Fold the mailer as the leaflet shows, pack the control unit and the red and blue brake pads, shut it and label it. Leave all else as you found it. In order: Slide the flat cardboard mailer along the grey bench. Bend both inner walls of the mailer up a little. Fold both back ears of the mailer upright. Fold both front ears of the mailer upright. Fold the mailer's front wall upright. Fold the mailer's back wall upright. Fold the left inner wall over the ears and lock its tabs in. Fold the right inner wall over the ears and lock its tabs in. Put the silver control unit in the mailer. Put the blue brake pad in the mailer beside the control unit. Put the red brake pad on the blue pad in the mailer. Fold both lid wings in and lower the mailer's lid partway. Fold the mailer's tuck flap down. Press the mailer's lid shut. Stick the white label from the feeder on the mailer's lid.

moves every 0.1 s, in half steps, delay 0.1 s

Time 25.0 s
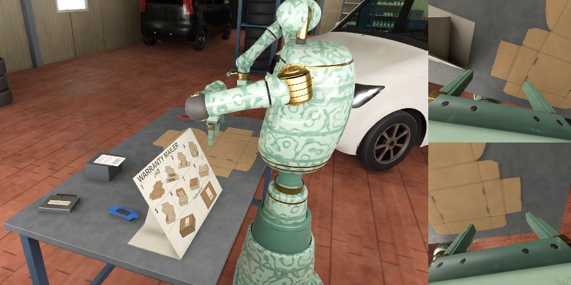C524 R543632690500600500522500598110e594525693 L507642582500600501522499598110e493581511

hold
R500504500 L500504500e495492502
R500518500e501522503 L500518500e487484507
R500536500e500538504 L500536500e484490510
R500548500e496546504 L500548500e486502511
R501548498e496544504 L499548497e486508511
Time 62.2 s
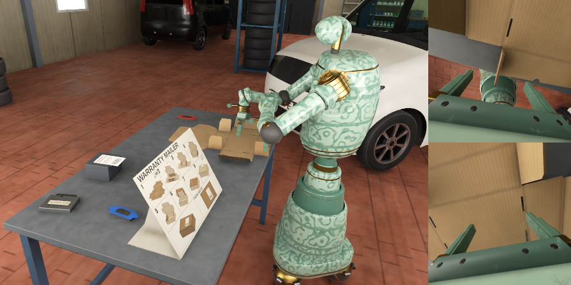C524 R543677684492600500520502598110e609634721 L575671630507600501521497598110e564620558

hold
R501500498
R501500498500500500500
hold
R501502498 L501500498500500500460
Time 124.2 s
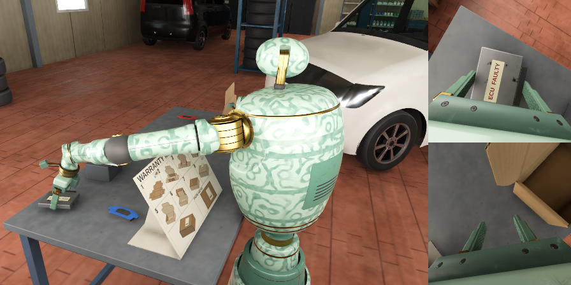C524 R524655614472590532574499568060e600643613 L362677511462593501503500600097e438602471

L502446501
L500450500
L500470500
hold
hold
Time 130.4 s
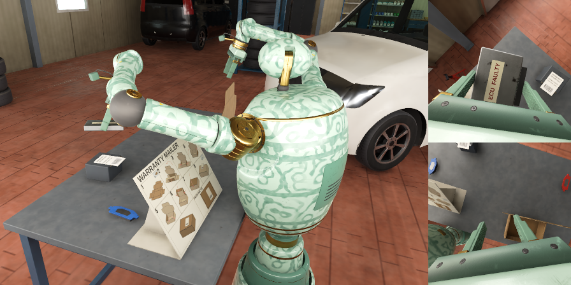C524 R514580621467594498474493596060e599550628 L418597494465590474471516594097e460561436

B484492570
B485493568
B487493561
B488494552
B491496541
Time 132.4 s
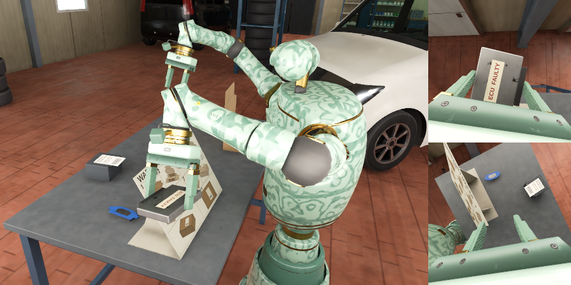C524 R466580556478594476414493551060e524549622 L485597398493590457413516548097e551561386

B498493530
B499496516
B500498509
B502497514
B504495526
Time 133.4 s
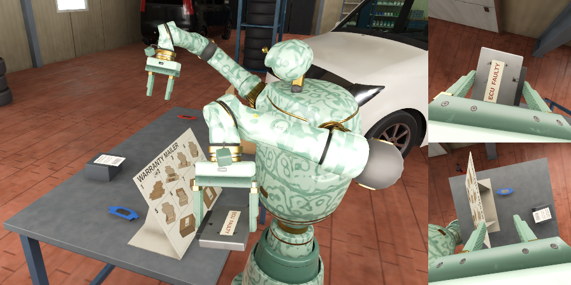C524 R455580527485594470404493526060e493550606 L516597380505590457404516522097e583561387

B511487570
B511488567
B510489560
B508491550
B505493538
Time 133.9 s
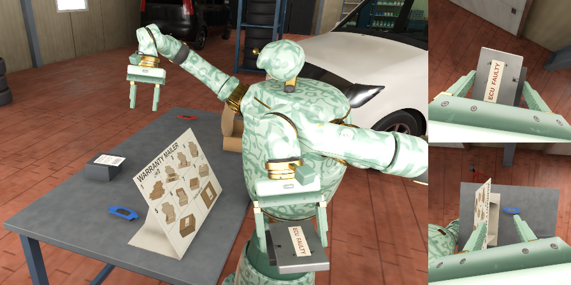C524 R450580496493594468400493500060e466549582 L547597369515590459401516497097e609561393

B503495524
B502498510
hold
hold
hold
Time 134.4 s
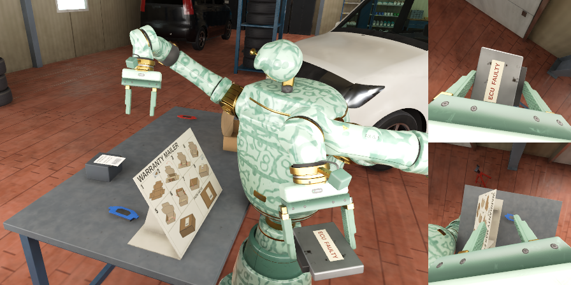C524 R450580486496594467401493492060e459549573 L557597367519590461402516489097e617561396

hold
R487540500500486500518
R474582498501470498500
R468596497502464496500
R470594498501464498500
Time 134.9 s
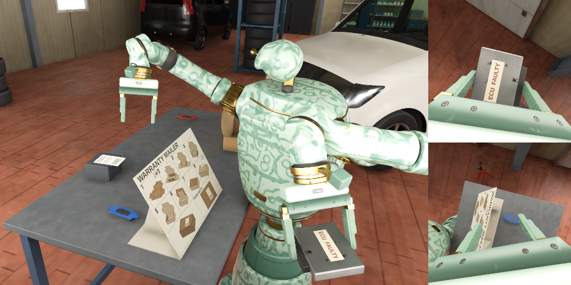C524 R448589486500595467402494481078e456556573 L557597367519590461402516489097e617561396

R470594501501466498500
R470592501501466498500
R469592500500466500500e485546486
R470594503500466500500e488542483
R473592509502466501500
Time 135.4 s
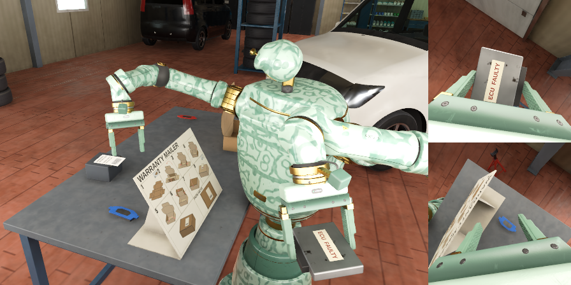C524 R438618485514595471416496446078e450573570 L557597367519590460402516489097e617561396

R474588516504466502500
R477586524504466502500
R480584530504466502500
R479582537504466502500
R481580538504466504500
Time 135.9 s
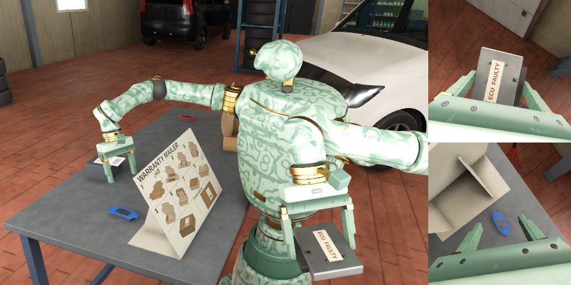C524 R432641490522595479435498424078e448584568 L557597367519590461402516489097e617561396

R485572535504470504500
R487560530504476502500
R489542521502482501500
R493526514501488503500
hold
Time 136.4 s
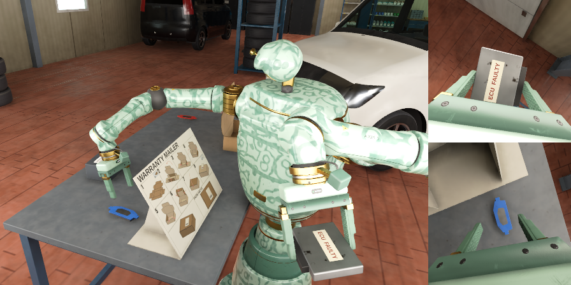C524 R427659498524596488458500409078e448593567 L557597367519590461402516489097e617561396

R501502503
hold
hold
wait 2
R501496498
hold
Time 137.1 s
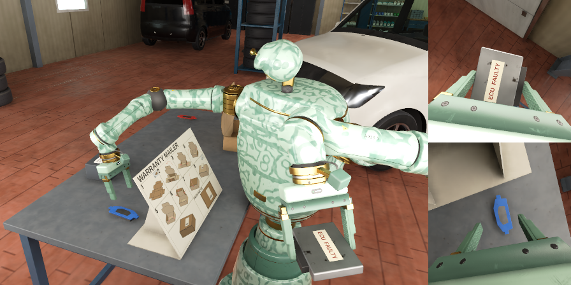C524 R427661499523597489460500409078e448593568 L557597367519590461402516489097e617561396

R501498498
hold
hold
hold
R499536497e498510486
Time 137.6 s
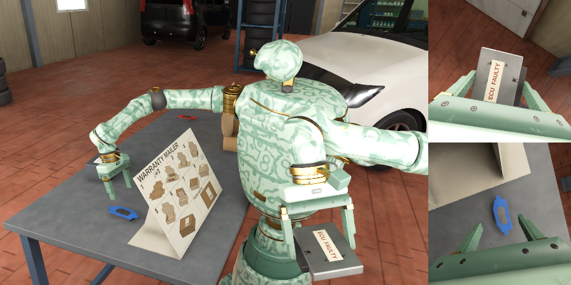C524 R427660498523597489460500409078e448593567 L557597367519590461402516489097e617561396

R497572496500498500500
R497578496
R499566497
R500554500
R501546503
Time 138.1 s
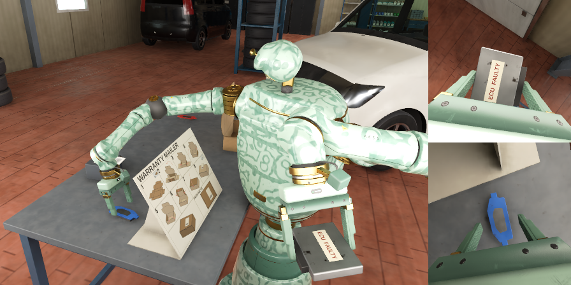C524 R426678497524596489460500408078e448600562 L557597367519590461402516489097e617561396

R502528501502500501500
hold
hold
hold
R499498502500500500460
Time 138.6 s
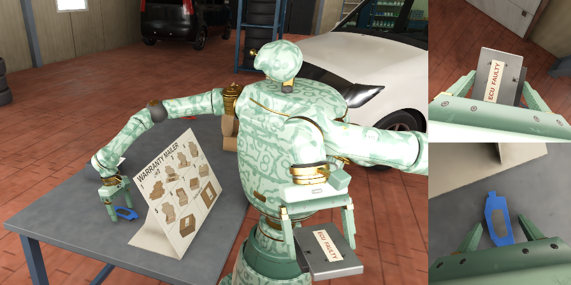C524 R427683497524597490460501408078e449604560 L557597367519590461402516489097e617561396

R499498502500500500460
R502498501500500500460
R502498501500500500490
R502498501498500499490
R500498500498500499490
hold
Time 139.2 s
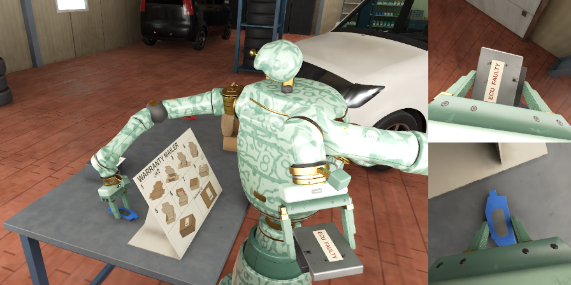C524 R426683497524597490460501408047e449604561 L557597367519590461402516489097e617561396

hold
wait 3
R501492503
R501484503
R500468500
R501454498
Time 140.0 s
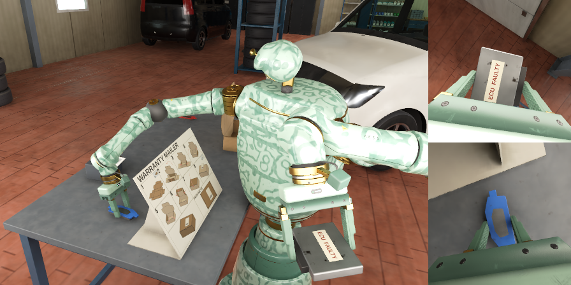C524 R426681498524596490460500408047e449603561 L557597367519590461402516489097e617561396

R500438500
R502426501501500503500e496458513 L498498508500502500500
R499410502502502505500e496448516 L476504539502508501500
R499398502504502511500e498444517 L453512572503516504500
R496394503504502513500 L443514588503520504500
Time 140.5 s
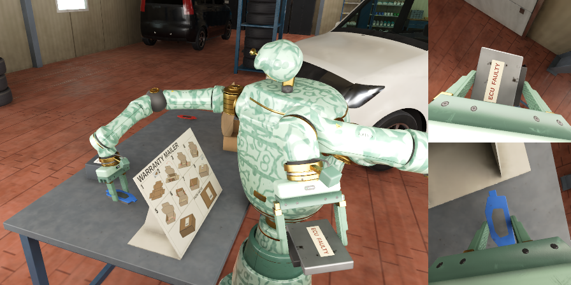C524 R426661497520597491459500409047e448594565 L553599373516590461401515494097e616560396

R496392503504502513500 L442514589504520502500
R496392503504502513500 L441516587504520502500
R497392501503502513500 L439516586503520504500
R497392492500504513500 L437518585504520504500e438498503
R496392485496508512500 L436522582504520506500
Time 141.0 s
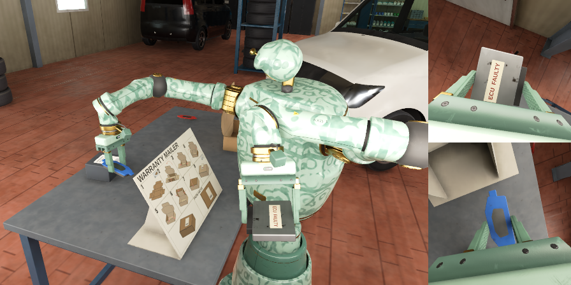C524 R425632498507600493458497409047e449580569 L536604397507592460402513513097e603556397

R494394472491512509500e509450487 L432528578502522505500
R493396465485514508500e510450485 L428530576502522505500
R493398461481516506500 L428532573503522508500
R492400458479516505500 L428532572503524508500
R493398456479516505500 L428530572503524508500
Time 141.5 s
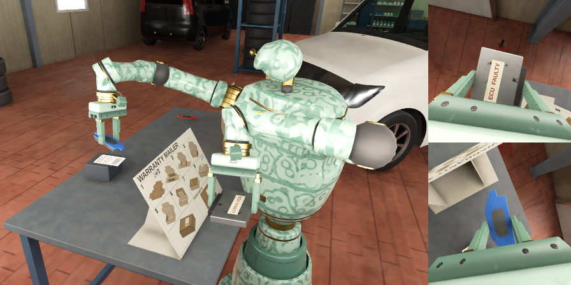C524 R423601488497598479446481418047e452565564 L515613420493592463407507535097e579559401

R496404460481516506500 L432528569503520508500e431532517
R498442477488510505500 L458518544501512507500e459522511
R499480493 Le487510503
hold
hold
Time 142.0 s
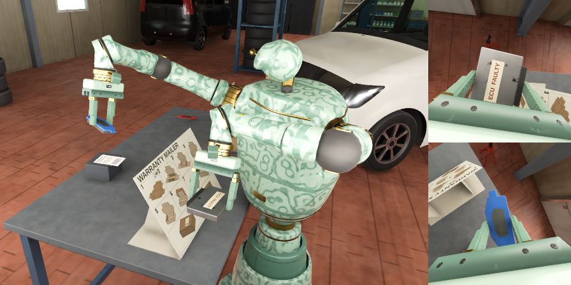C524 R421588482492595471441472424047e453560560 L505618429486592464410503544097e569563403

hold
hold
hold
R503498504
hold
hold
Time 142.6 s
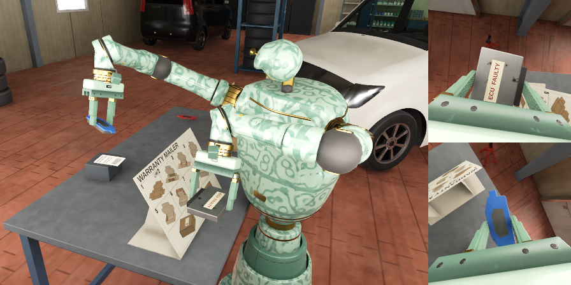C524 R421588482492595471441472424047e453560561 L505618429485592465410503544097e569564403

hold
B498500497
B490499488
B479498475
B469498462
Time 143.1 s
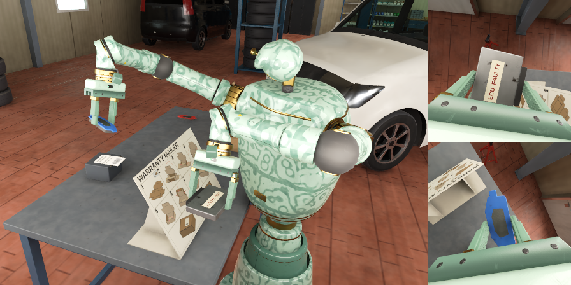C524 R422589487492596472439473426047e455560564 L504618432485593465412503547097e569564405

B461499451
R505494503 B454499441
B447499434
B443499430
B442498427
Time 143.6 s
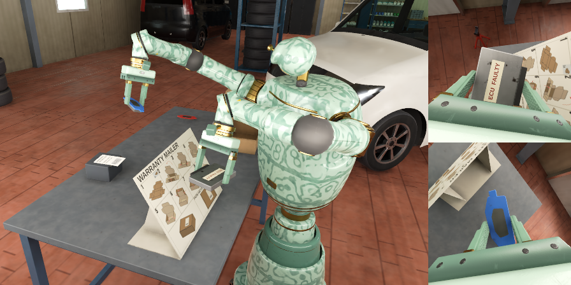C524 R440588545485596475423473443047e492560612 L506618472477592470426503567097e561564430

B443498428
B445499431
B449499437
B456499446
B464498455
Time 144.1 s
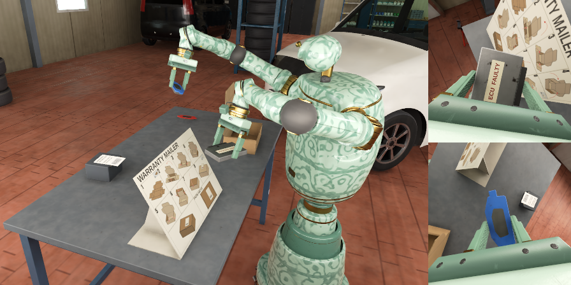C524 R469588594479595478412472462047e531560645 L517618507470592476443503582097e560564451

B474498467
B485499481
B494499491
B497495492
B494488484
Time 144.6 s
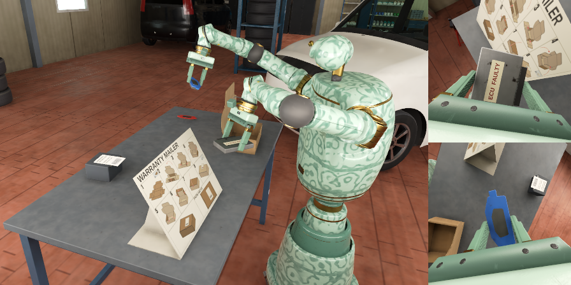C524 R483588611477595481409472471047e553560658 L522618520468592479451503587097e561564462

B490480474
R508494511497500501500 B487474464
B484469456
B482465451
B480462447
